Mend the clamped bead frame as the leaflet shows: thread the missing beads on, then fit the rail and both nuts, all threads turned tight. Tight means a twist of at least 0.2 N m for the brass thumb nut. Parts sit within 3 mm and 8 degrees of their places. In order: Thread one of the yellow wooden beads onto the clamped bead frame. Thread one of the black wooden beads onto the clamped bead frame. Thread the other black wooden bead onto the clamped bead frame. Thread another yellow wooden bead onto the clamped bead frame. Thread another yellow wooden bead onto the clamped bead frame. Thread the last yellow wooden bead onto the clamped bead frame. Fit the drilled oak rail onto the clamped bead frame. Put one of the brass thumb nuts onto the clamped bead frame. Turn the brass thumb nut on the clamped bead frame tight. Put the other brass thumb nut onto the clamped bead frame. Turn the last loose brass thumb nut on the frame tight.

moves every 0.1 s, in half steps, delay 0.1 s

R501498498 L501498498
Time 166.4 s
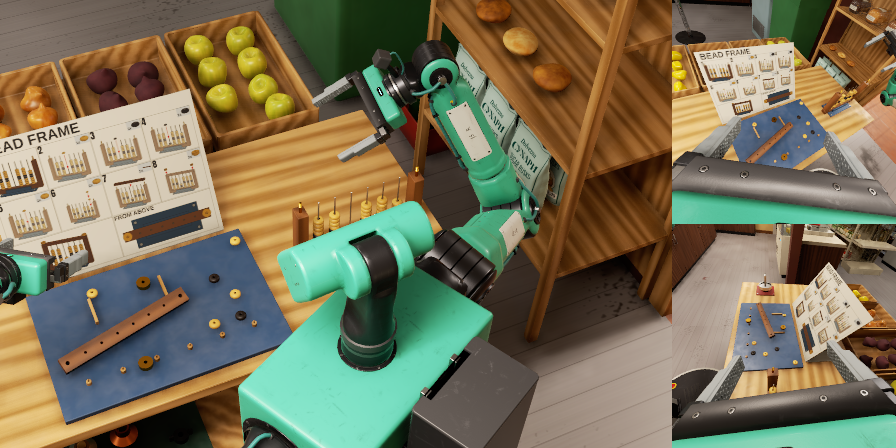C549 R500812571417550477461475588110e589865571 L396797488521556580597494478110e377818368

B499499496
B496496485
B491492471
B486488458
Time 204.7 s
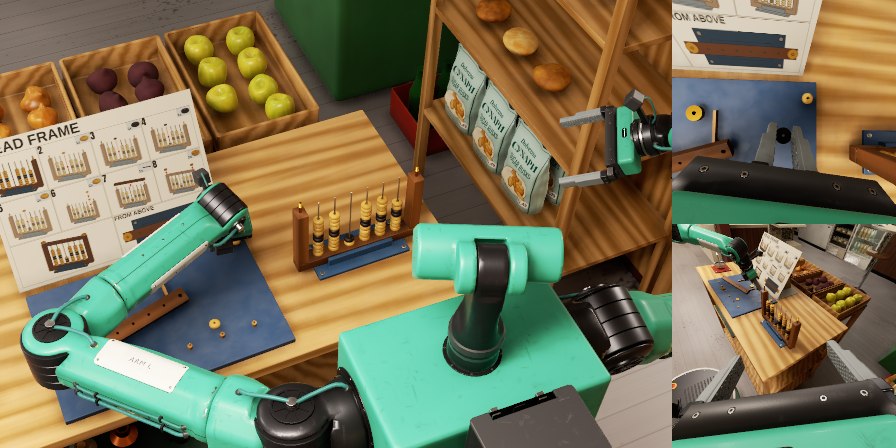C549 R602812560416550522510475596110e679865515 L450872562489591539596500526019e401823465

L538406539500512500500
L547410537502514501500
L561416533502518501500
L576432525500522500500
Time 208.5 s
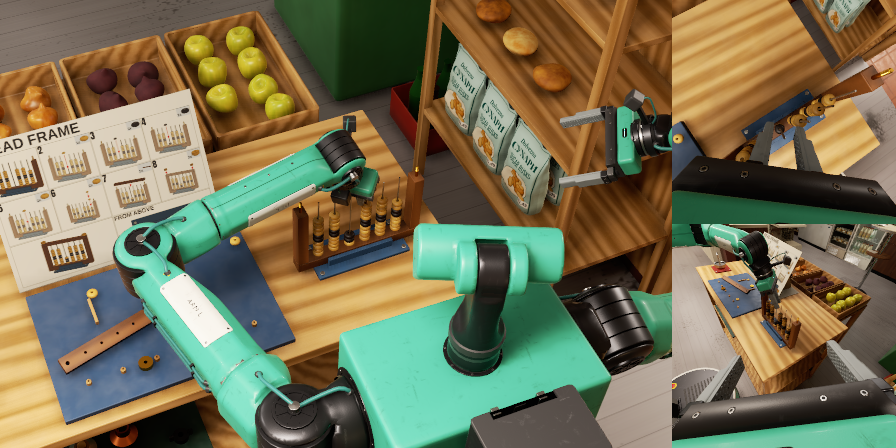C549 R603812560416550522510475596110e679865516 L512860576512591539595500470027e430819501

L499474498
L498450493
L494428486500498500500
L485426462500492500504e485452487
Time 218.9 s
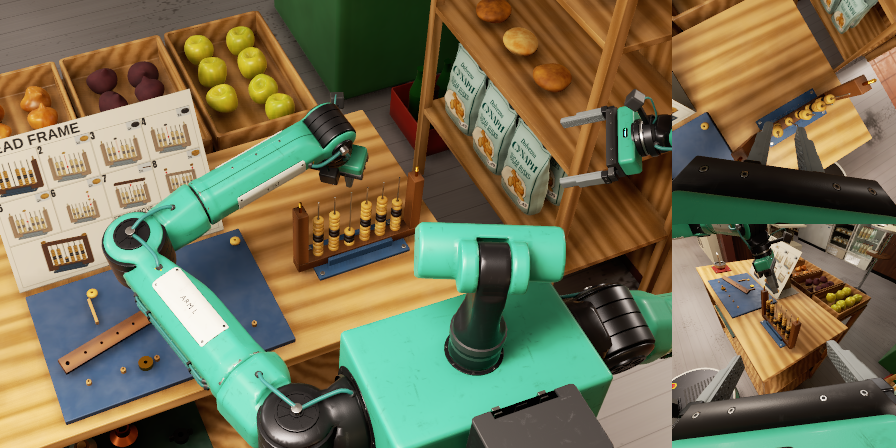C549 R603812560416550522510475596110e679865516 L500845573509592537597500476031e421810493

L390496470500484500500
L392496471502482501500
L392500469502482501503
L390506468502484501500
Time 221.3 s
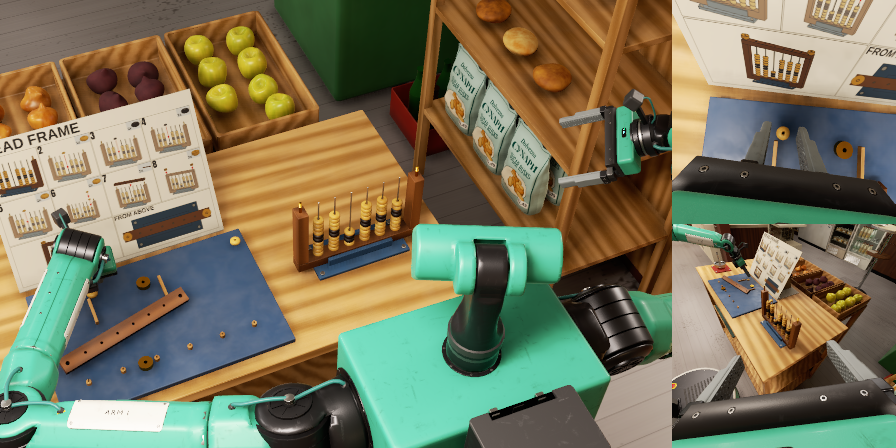C549 R602812560416550522510475596110e679865516 L387887544485590540593500535034e392826429

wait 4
L502498499
hold
hold
hold
L501512498
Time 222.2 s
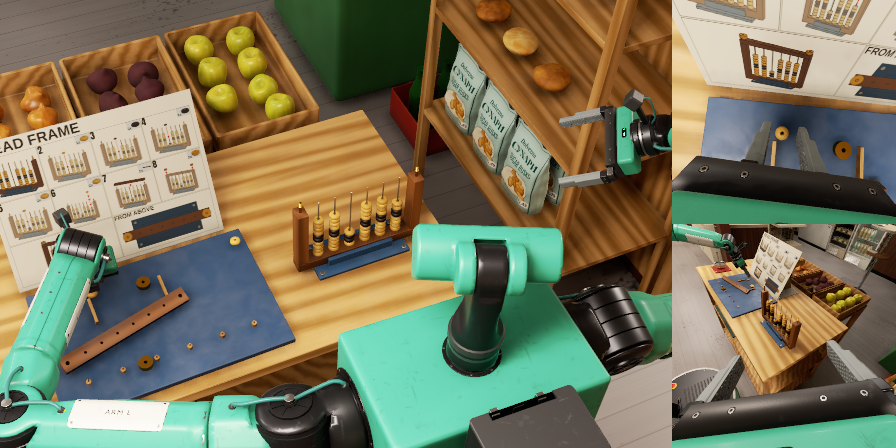C549 R602812560416550522510475596110e679865516 L387887544485590540593500536034e392826429

L502526499e501504509
L502534499e501504509
L501532498
L501522498
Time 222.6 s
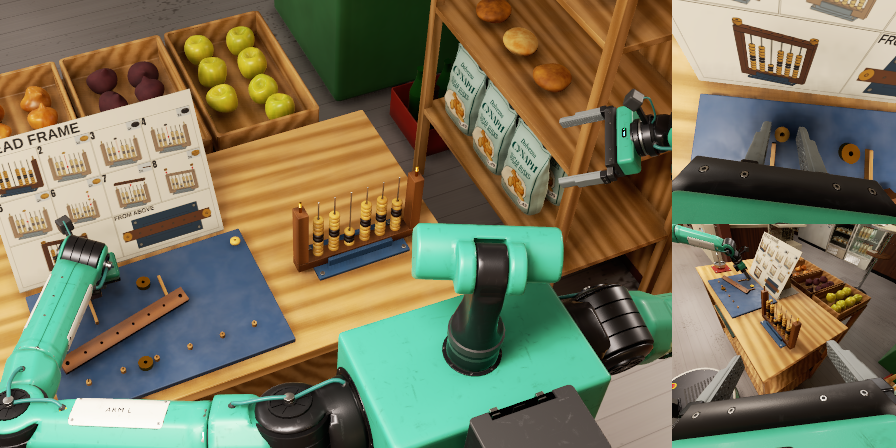C549 R602812560416550522510475596110e679865515 L387894544485590540593500536034e392827430

L501508498
L501502498
L501500498500500500497
hold
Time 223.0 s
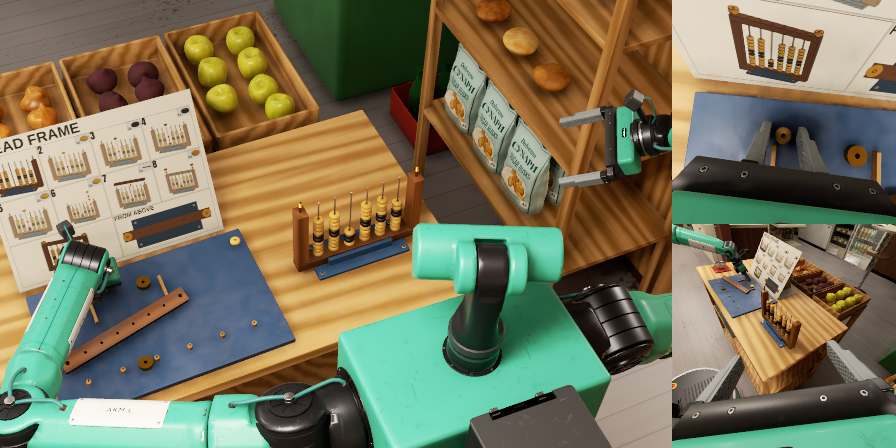C549 R602812560416550522510475596110e679865515 L387895544485590541593500536033e392828430

L501500498500500500497
L502500499500500500497
hold
L502500499500500500497
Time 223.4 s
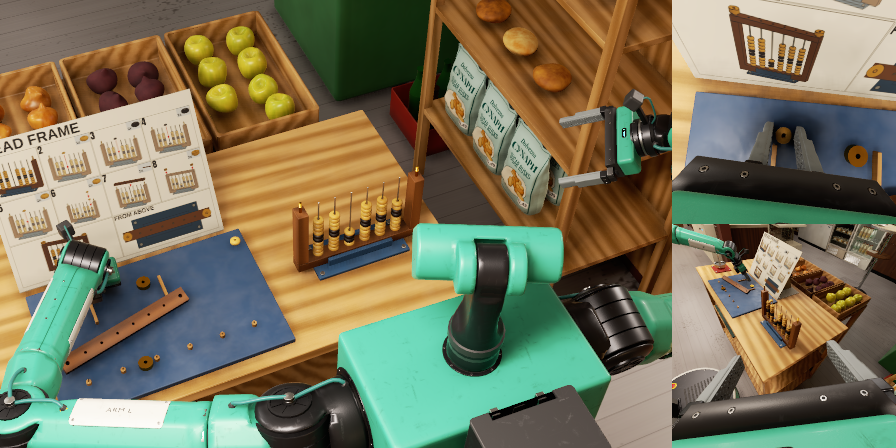C549 R602812560416550522510475596110e679865515 L387895544484590540593500536028e392828430

hold
L501500498500500500497
hold
L501500498500500500497
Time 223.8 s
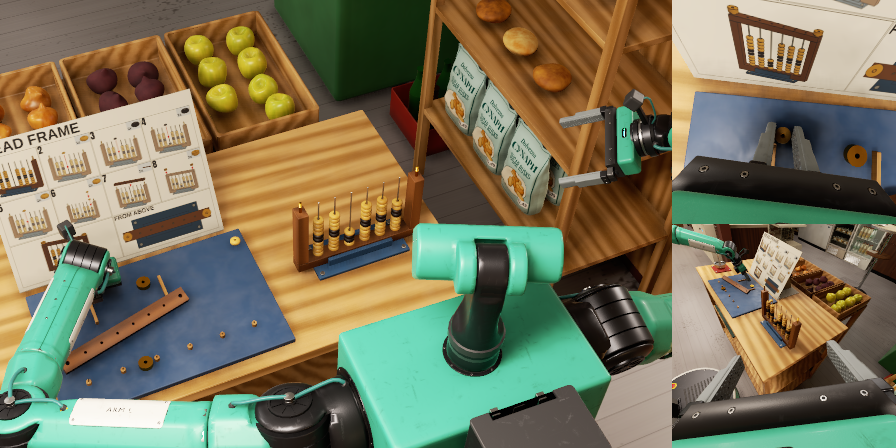C549 R602812560416550522510475596110e679865515 L387895544484590540593500536022e392828430

hold
L501500498500500500497
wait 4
L501484498
L504468501
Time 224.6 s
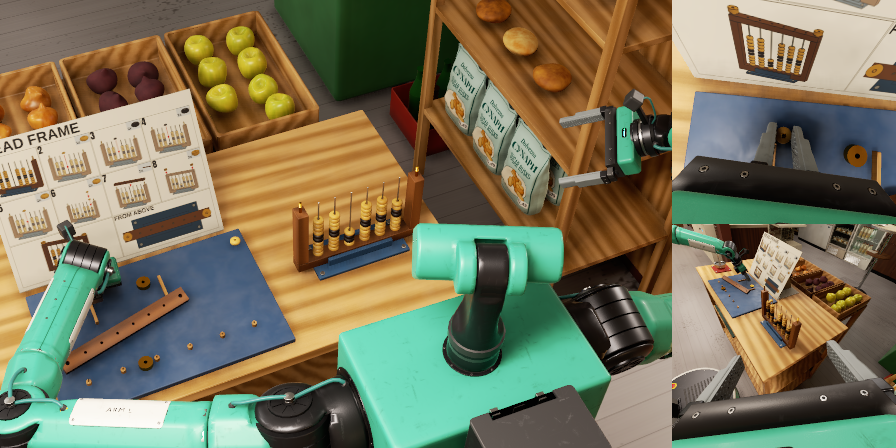C549 R602812560416550522510475596110e679865515 L387894544484590540593500536020e392828430

L526448512500506500500
L549438523500512500500
L567438535500518500500
L579444541500520500500
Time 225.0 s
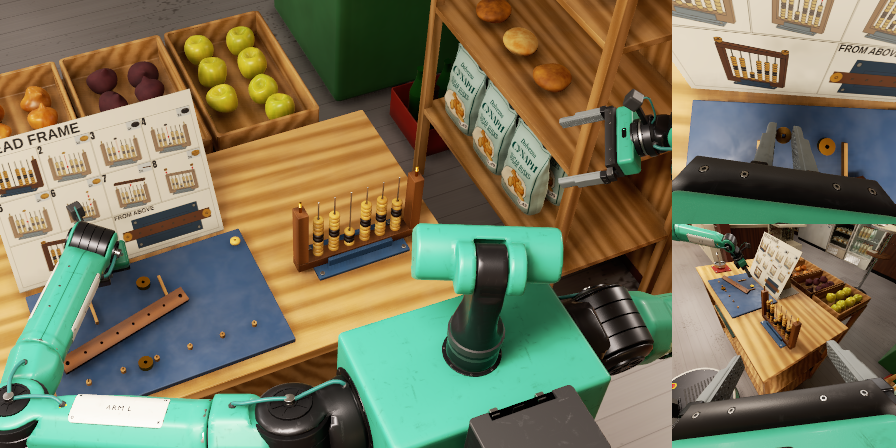C549 R602812560416550522510475596110e679865515 L397883549488590542596500528020e392825434

L584448540500522500500
L584448540500522500500e508486550
L584448540500522500500e510486555
L586448541500522500500e512486556
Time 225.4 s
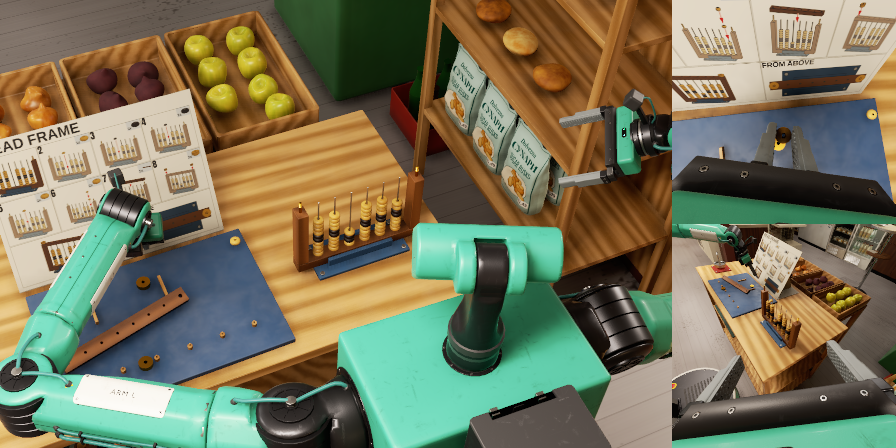C549 R602812560416550522510475596110e679865515 L415871558495590543599501511020e394823444

L586448541501522498500
L584450540501522498500
L586452539500522500500
L589456536500522500500
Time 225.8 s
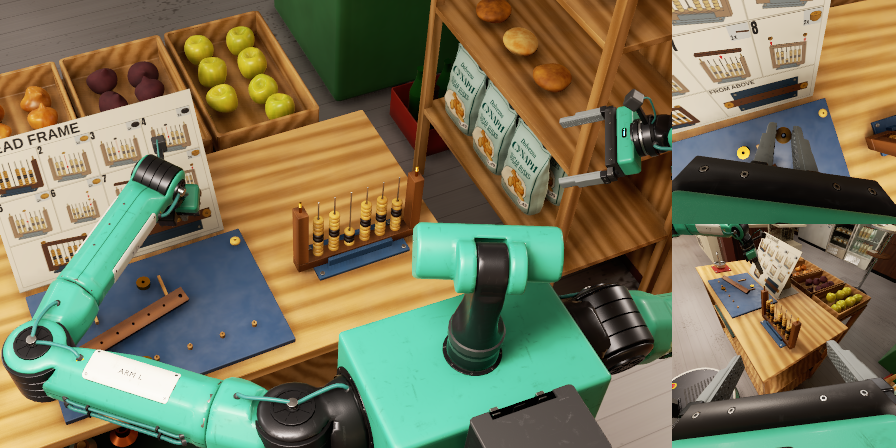C549 R602812560416550522510475596110e679865515 L434861567502590543600500494020e398820458

L592458534502522501500
L593460531502522501500e529480563
L594466527500524500500
L597468526501524498500
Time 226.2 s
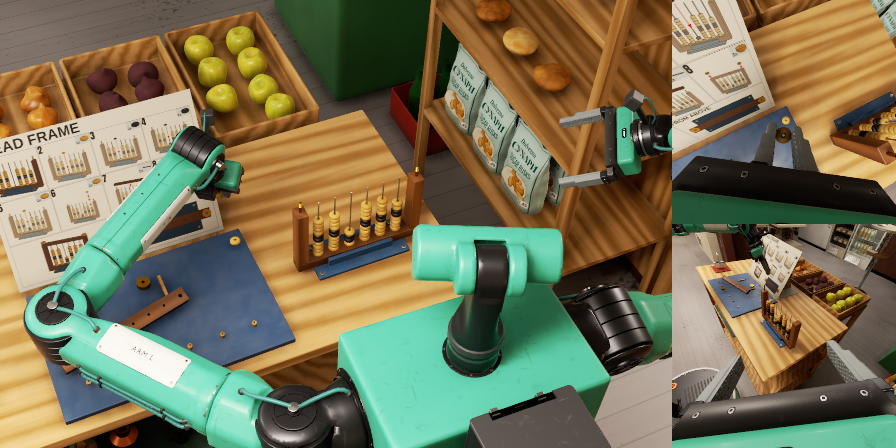C549 R602812560416550522510475596110e680865516 L455853575509590542597501477020e404816471

L600472522501524498500
L601478518500524500500
L604482515500526500500
L605486513501524498500
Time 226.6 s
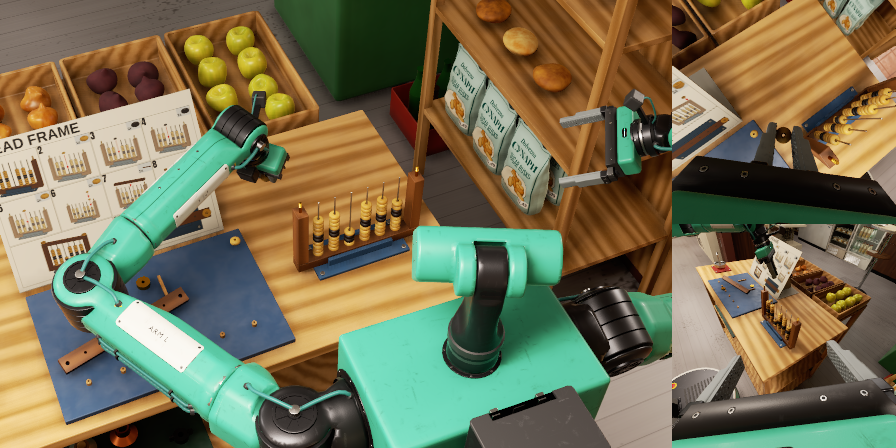C549 R603812560416550522510475596110e680865516 L478848580518590539591500459020e413814485

L604490509502524499500
L603494504502524501500
L603496504500524500500
L605496505500524500500
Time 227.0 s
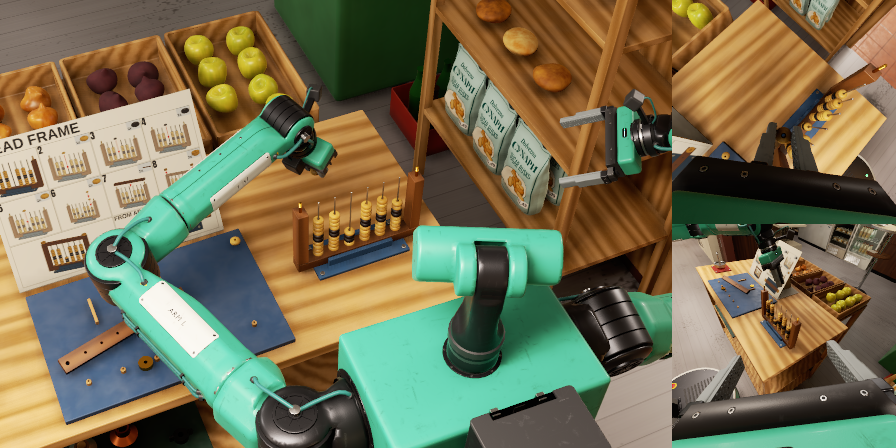C549 R603812560416550522510475596110e680865516 L501847582524590536582500443020e424814496

L606496503501526498500
L604496503501526498500
L599496503500524500500
L593498503502520501500
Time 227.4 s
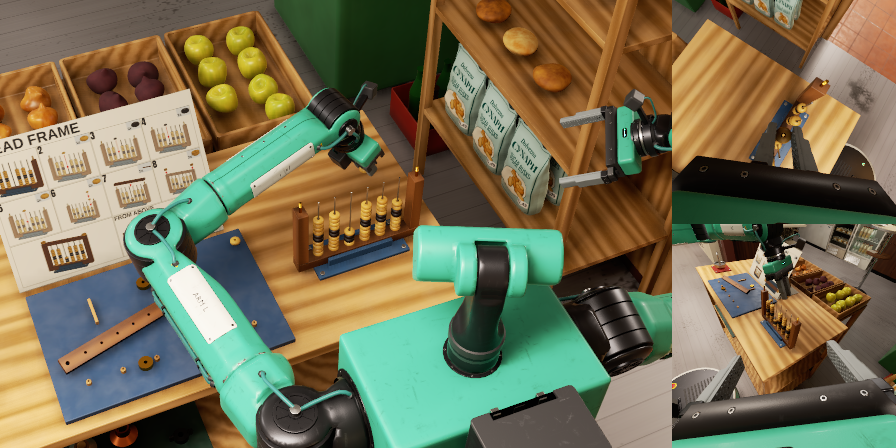C549 R603812560416550522510475596110e680865516 L524846583531590530570500428020e438814507

L563510500502514499500
L530518499501508498500
L507512498
hold
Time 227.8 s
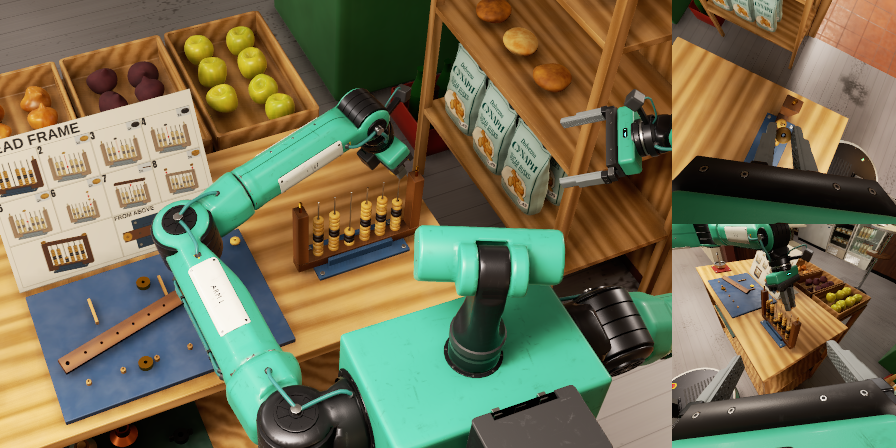C549 R602812560416550522510475596110e680865516 L533849584533590528564500423020e444816510

hold
hold
hold
hold
L497498495
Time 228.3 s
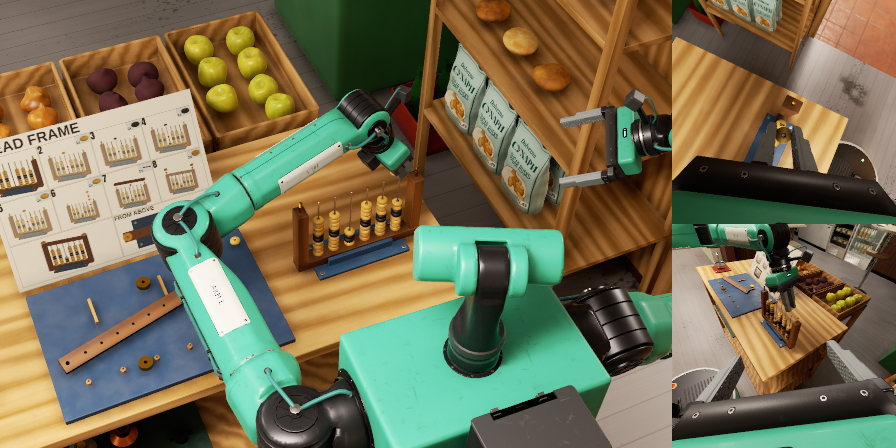C549 R603812560416550522510475596110e680865516 L534849584534590528564500423020e444816510

hold
hold
hold
L504500501
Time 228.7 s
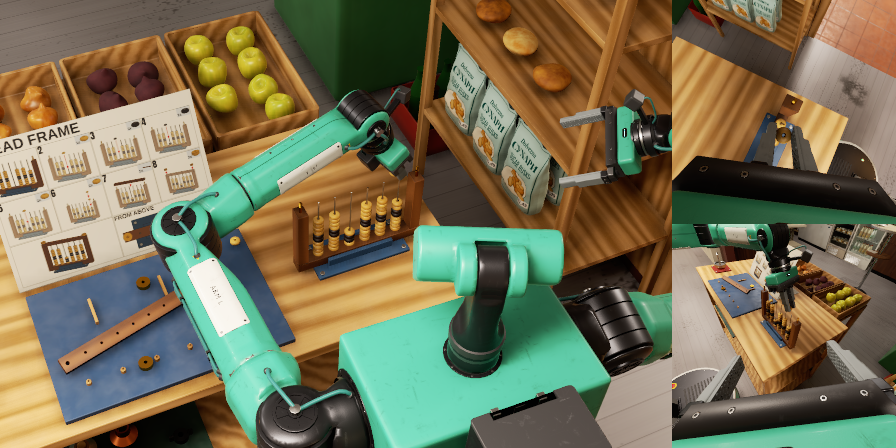C549 R603812560416550522510475596110e680865516 L533849584534590528564500423020e444816510

L508500507
L510502507
L508502507
L506506502
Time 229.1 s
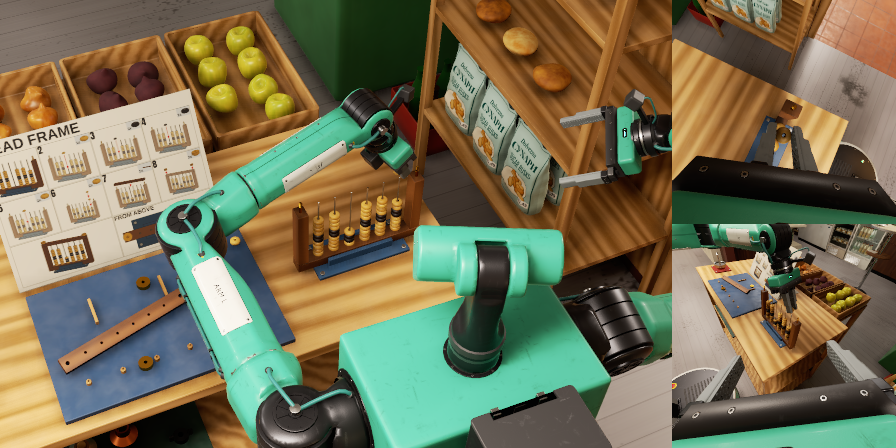C549 R603812560416550522510475596110e680865516 L536850586534590528564500423020e447816511

L502512499
L499514498
L499514498
L499520498
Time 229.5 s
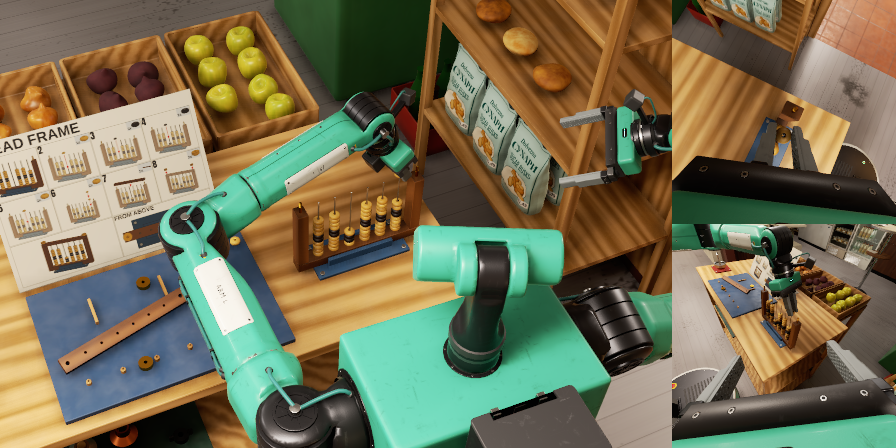C549 R602812560416550522510475596110e680865516 L536853586534590528564500423020e447818511

L499526496
L499530496
L499528498
L499516498
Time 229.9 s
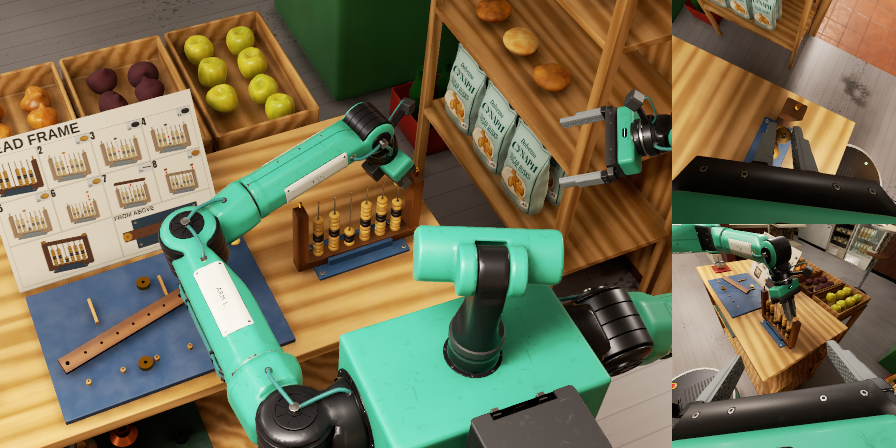C549 R603812560416550522510475596110e680865516 L536860586534590528564500423020e447821511

hold
hold
L499496498500500500507
hold
hold
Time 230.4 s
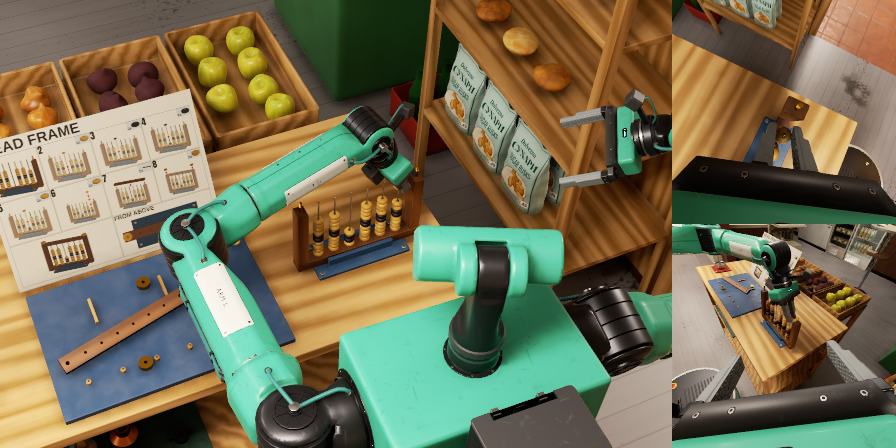C549 R603812560416550522510475596110e680865516 L536860586533590528564500424027e447821511

hold
L499496498
L499482498
L499464498
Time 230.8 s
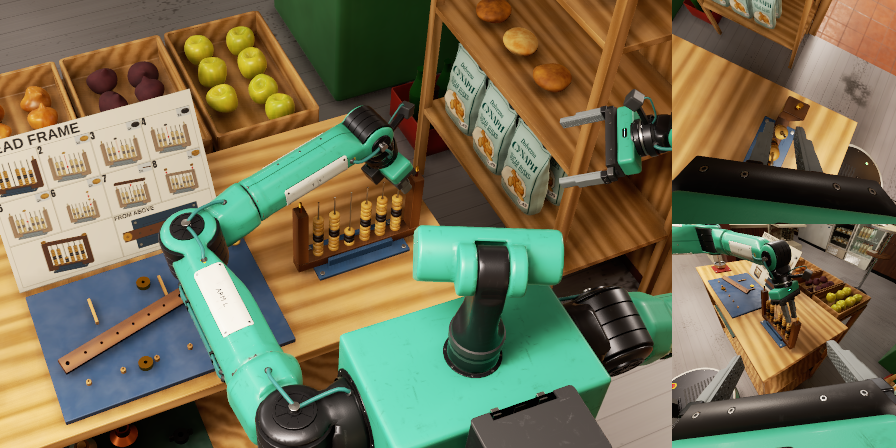C549 R603812560416550522510475596110e680865516 L536860586533590528564500423027e447821511

L492442498500498500500
L479430502500492500503
L445442508502480501500
L412466513500470500500
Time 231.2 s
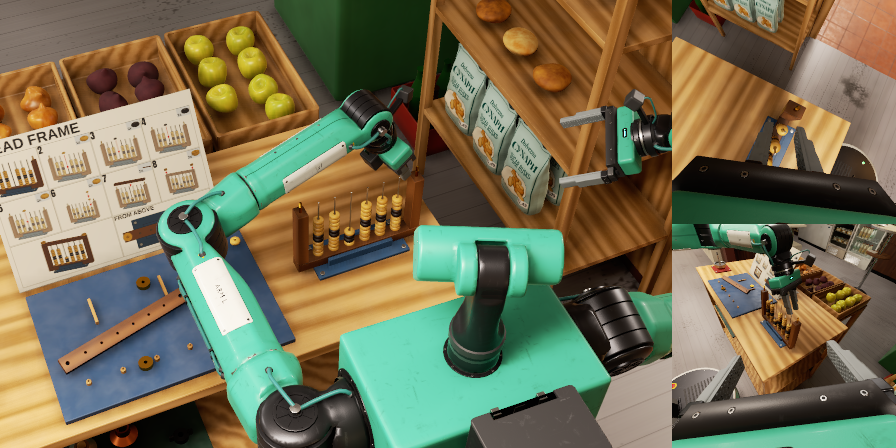C549 R603812560416550522510475596110e680865516 L533847587532590530568500427030e444814510

L397480514500466500500
L395484516500464500500
L397486516500464500500
L397490514500464500504
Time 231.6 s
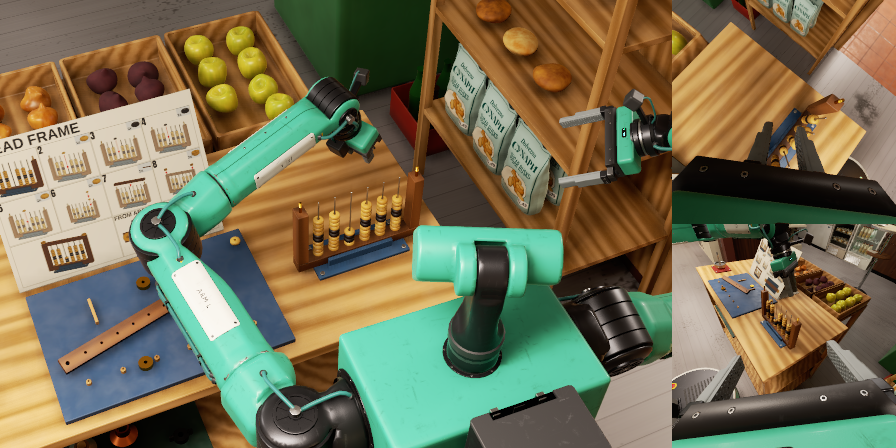C549 R602812560416550522510475596110e680865516 L510843591523590537585500447030e433811503

L396498510499464502500
L396506506499464502500
L398518500500464500500
L402532491500466500500
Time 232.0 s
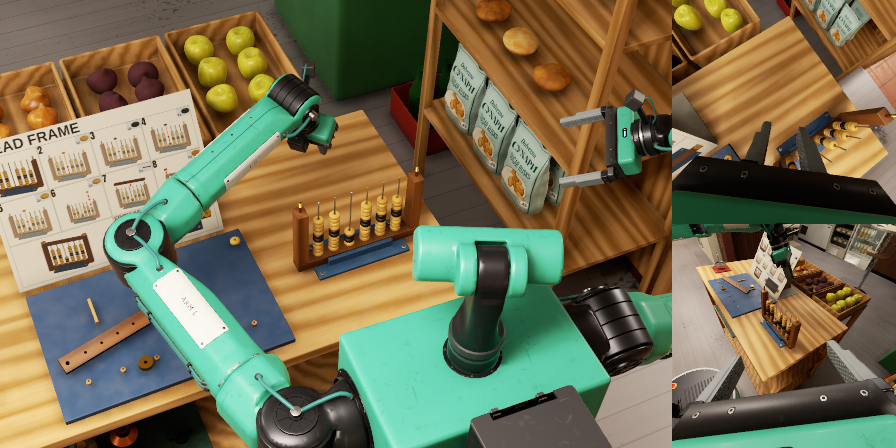C549 R603812560416550522510475596110e680865516 L488844593512590542596500472034e424811496

L411550483500470500500
L421562478500472500500
L432574471500474500500
L444580464500478500500
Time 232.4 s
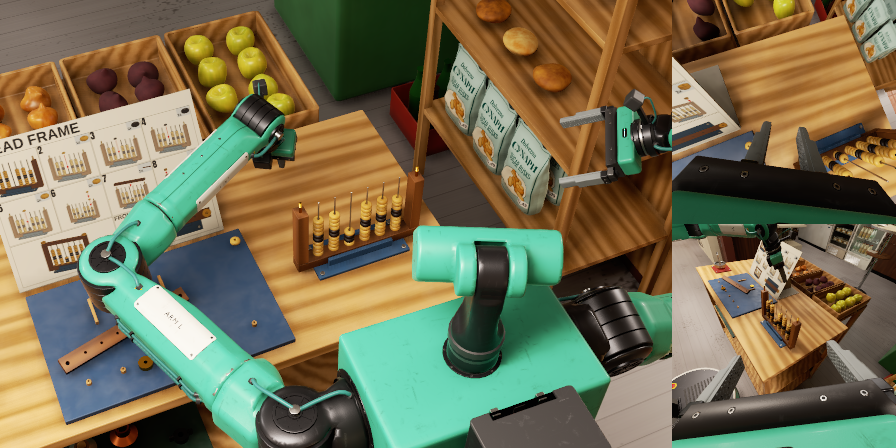C549 R602812560416550522510475596110e680865516 L469856590502590543600500495034e416818487

L451584462500482500500
L453584463500484500500
L456584466500484500500e479534466
L463580470500486500500e485532473
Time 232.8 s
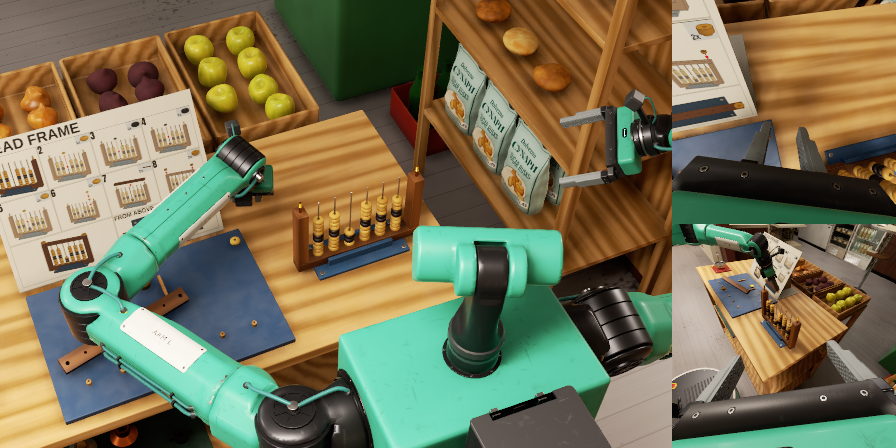C549 R603812560416550522510475596110e680865516 L458875582496590543600500509034e410826479

L477562480500490500500e493526483
L491542489
L497520495
hold
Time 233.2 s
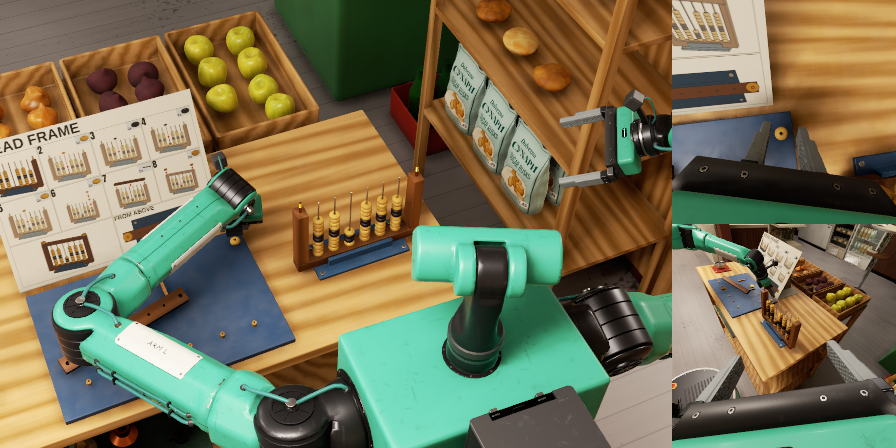C549 R602812560416550522510475596110e680865516 L454887579494590543599500515034e408830476

hold
hold
L501512498
L501526498
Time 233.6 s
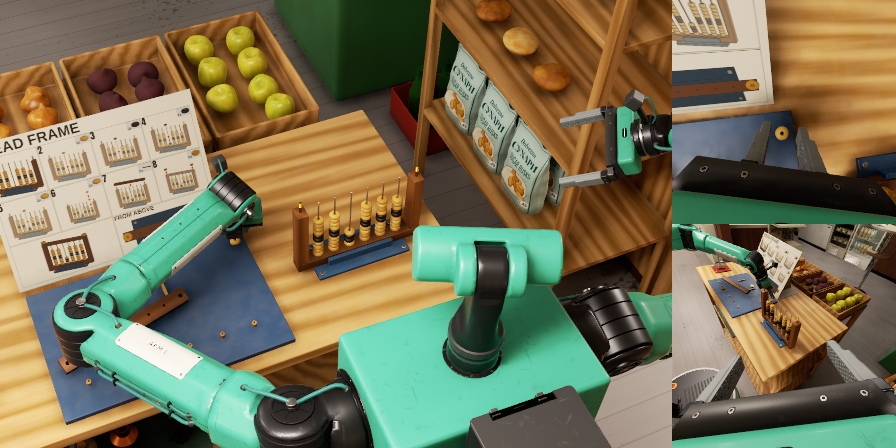C549 R603812560416550522510475596110e680865516 L454889579494590543599500515034e409831476

L499532498
L499528498
L499520498
L499510498
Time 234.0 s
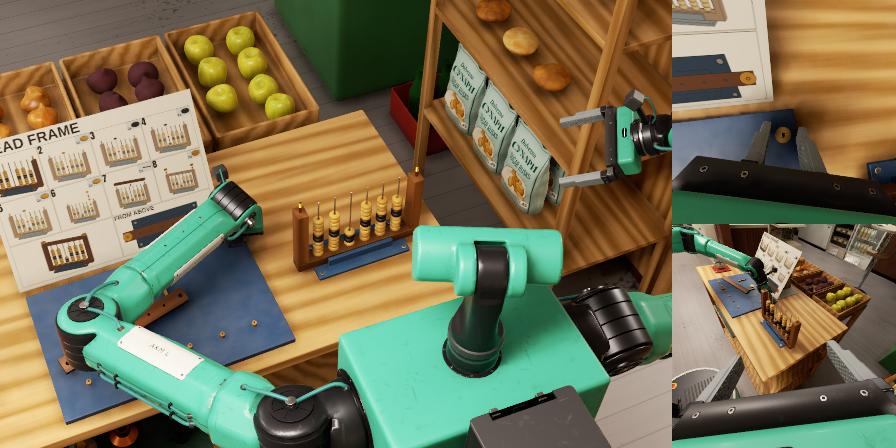C549 R602812560416550522510475596110e680865516 L454895579494590543599500515034e409834476

hold
L501500498
L501500498500500500497
hold
hold
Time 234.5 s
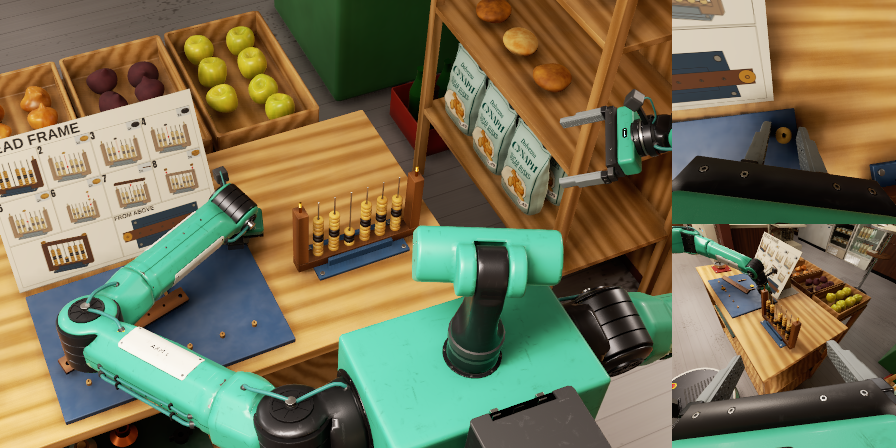C549 R602812560416550522510475596110e680865516 L454895579493590543599500515032e409834476

L501500498500500500497
hold
L501500498500500500497
hold
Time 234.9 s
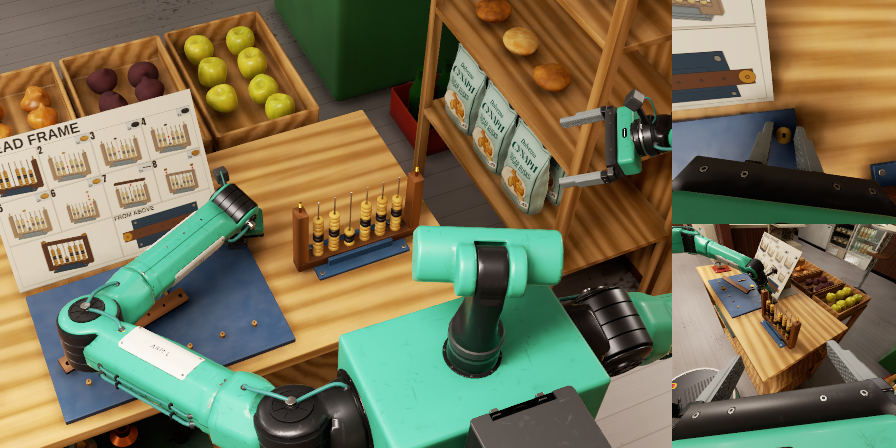C549 R603812560416550522510475596110e680865516 L454895579493590543599500515025e409834476

L499500498501500498497
hold
L499500498500500500497
hold
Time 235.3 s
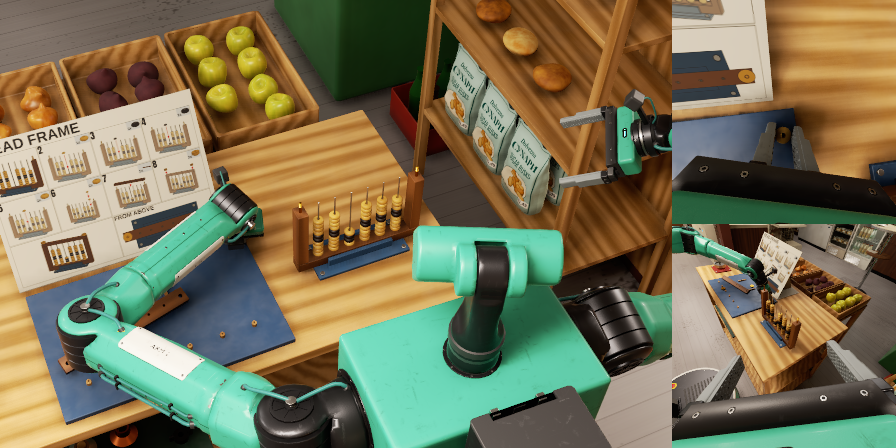C549 R603812560416550522510475596110e680865516 L454895579494590543599500515021e409834476

L499500498500500500497
hold
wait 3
L499484498
L500466500
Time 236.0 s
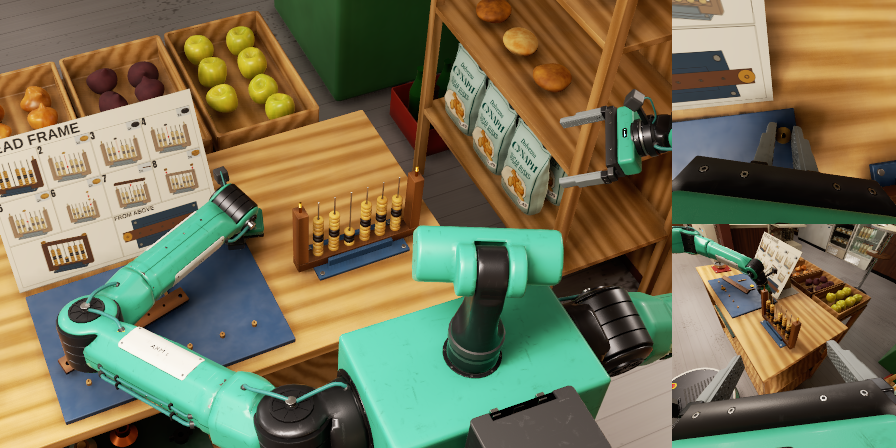C549 R602812560416550522510475596110e680865516 L454895578493590543599500515021e409834476

L508442515502504501500
L520426529500510500500
L529418540500512500500
L535418548500514500500e530460547
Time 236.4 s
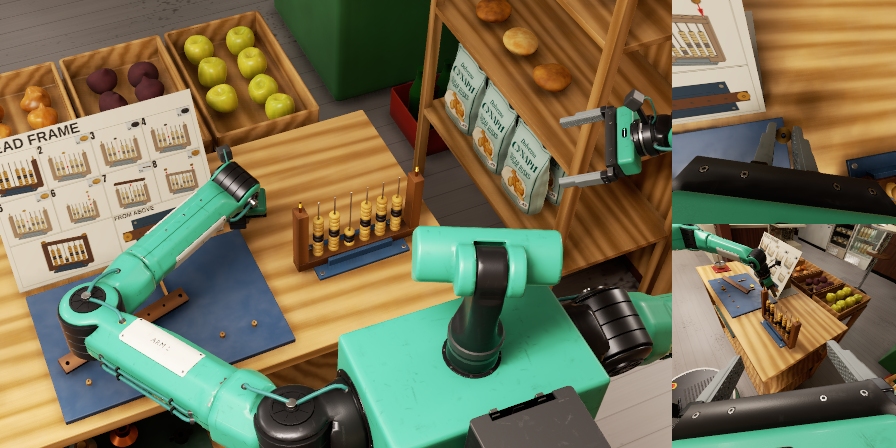C549 R602812560416550522510475596110e680865516 L458880585496590543600500509021e412828481

L538420553500516500500
L538418553500516500500
L541420550502516501500
L549422546502518501500
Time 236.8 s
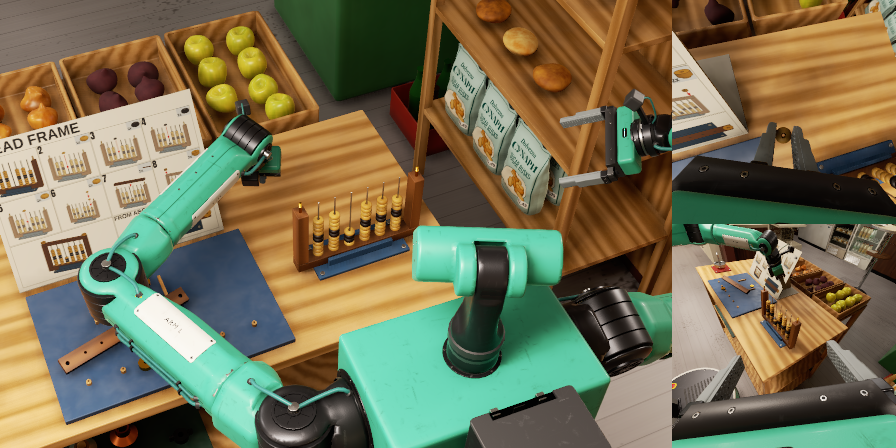C549 R603812560416550522510475596110e680865516 L467862597501590543600500497021e420819492

L560426535500524500500
L573432527502528501500
L582446511502532501500
L592458495500534500500
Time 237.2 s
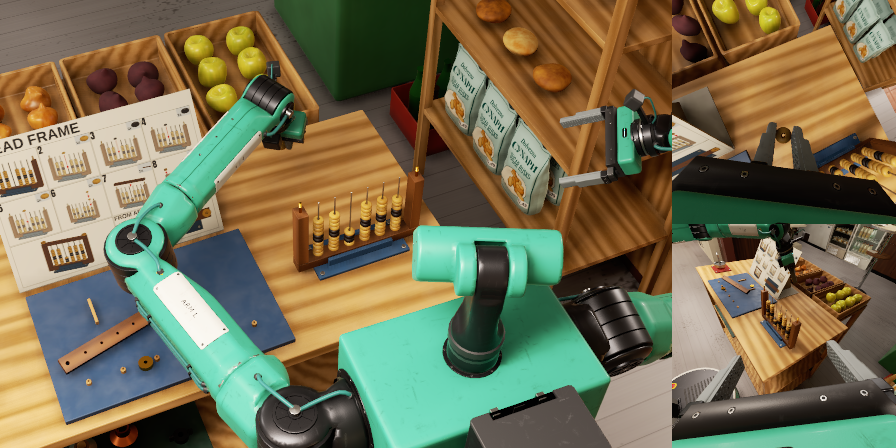C549 R603812560416550522510475596110e680865516 L483848603510590542597500476021e430813501

L594472481500534500500
L597484469501534498500
L598494461501534498500
L595500456500534500500
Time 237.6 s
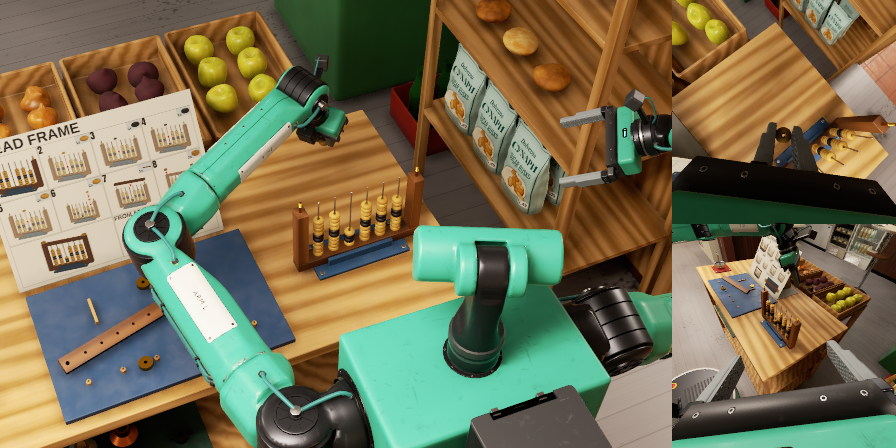C549 R603812560416550522510475596110e680865516 L504844598521590538588500452021e436812505

L594502452500536500500
L594504452501534498500
L592504453501532498500
L584504457500530500500
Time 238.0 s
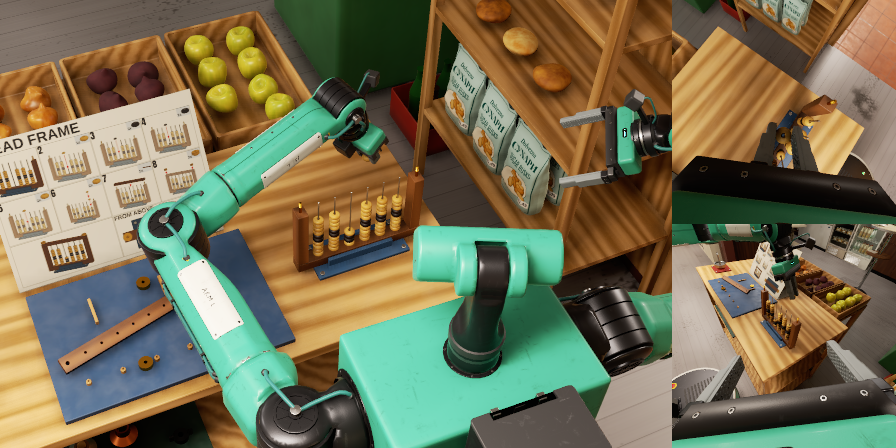C549 R603812560416550522510475596110e680865516 L525846588530590532572500431021e441814508

L557512471500522500500
L526520485500510500500
L507514492
L501502496501502498500
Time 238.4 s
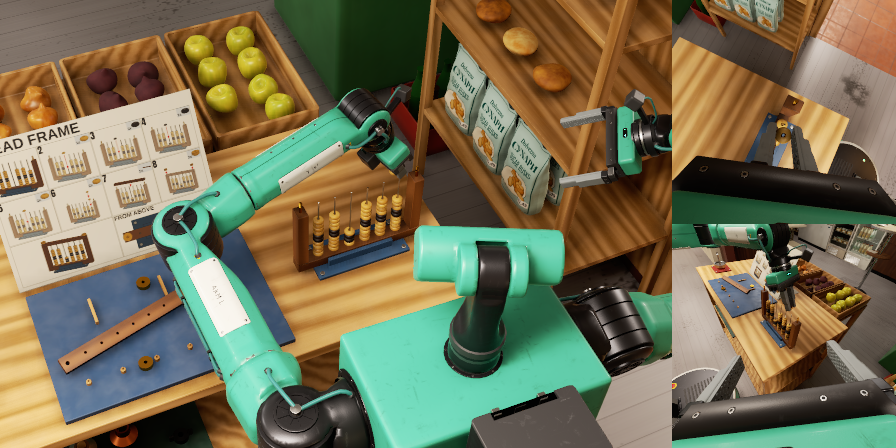C549 R602812560416550522510475596110e680865516 L533849584533590529565501424021e444816510

hold
L499498498
hold
L504500501
L509500505
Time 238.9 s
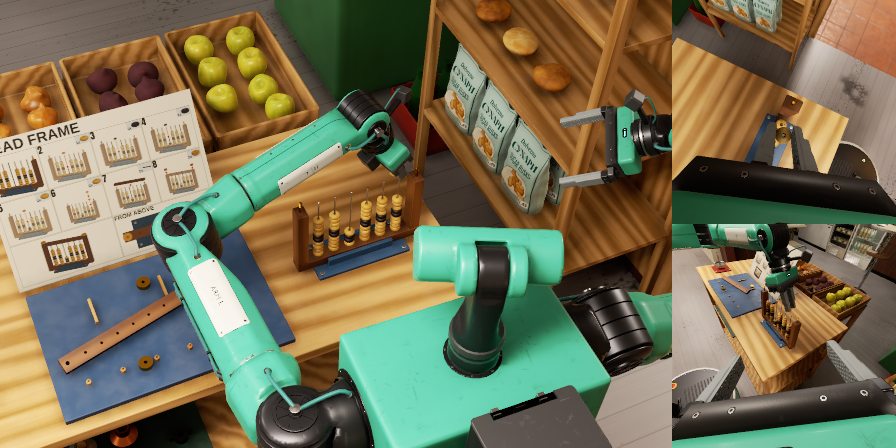C549 R603812560416550522510475596110e680865516 L534849584534590528564500423021e445816510

L512500508
L510502507
L505508504
L501512498
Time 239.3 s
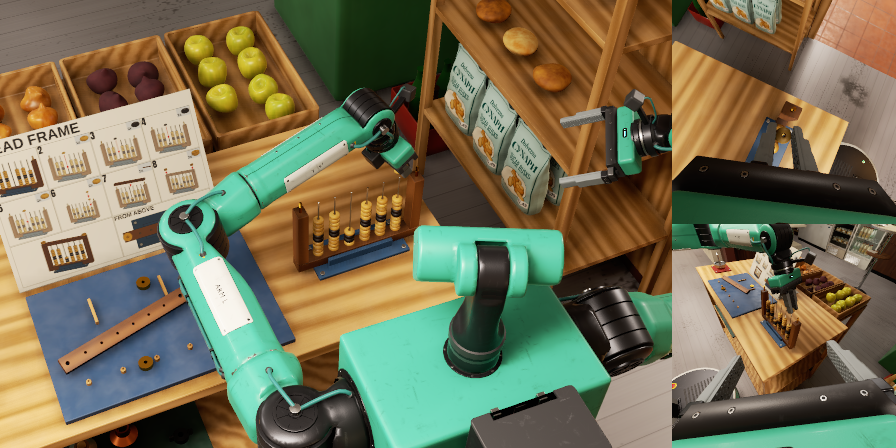C549 R603812560416550522510475596110e680865516 L536850586534590528564500423021e447817512

L497514497
L497514497
L499520498
L501526498
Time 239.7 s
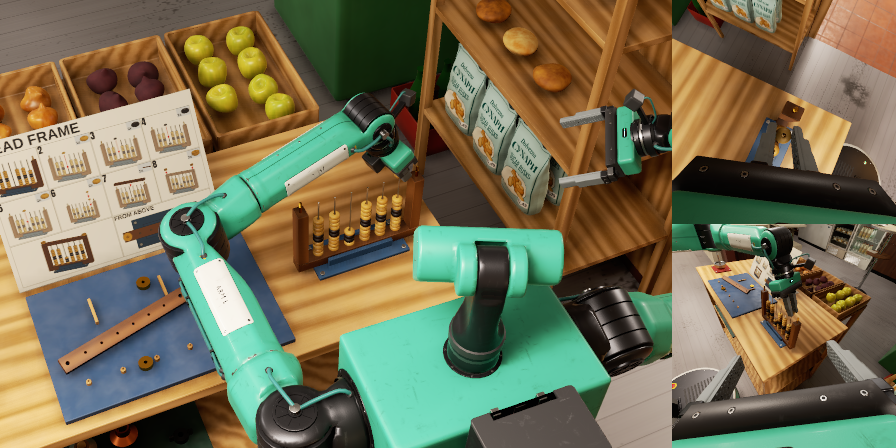C549 R602812560416550522510475596110e680865516 L536854586533590528564500423021e447819511

L501530498
L499526498
L497516495
L499504496
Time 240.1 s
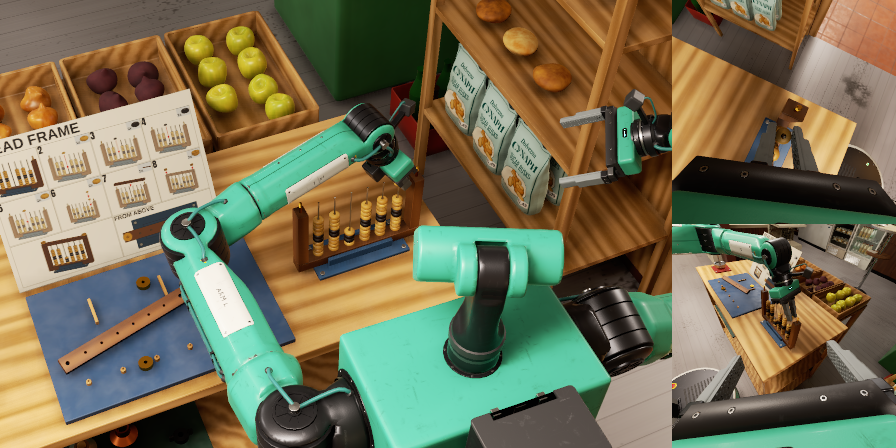C549 R603812560416550522510475596110e680865516 L536860586533590528564500423021e447822511

hold
hold
L499498498500500500507
hold
